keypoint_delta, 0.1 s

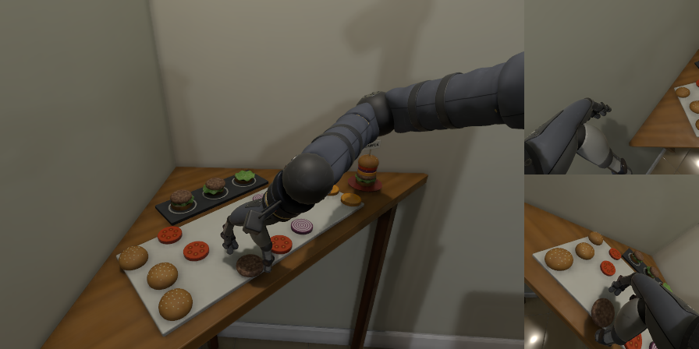R -30 401 428, -1 100 1, -79 -1 61, 71, tips 15 3 125, 23 88 125, 6 90 126, -10 40 66, -22 39 60. L -251 118 158, 0 100 0, 91 0 -40, 96, tips 15 12 123, 21 -106 124, 4 -106 125, -13 -107 122, -28 -104 102. Camera 443, -1 47 88, 100 1 0

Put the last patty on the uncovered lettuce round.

R500514501486499508514501487t500510500i500488500m500489500r500500500l500500500 L500500500500500501500500501
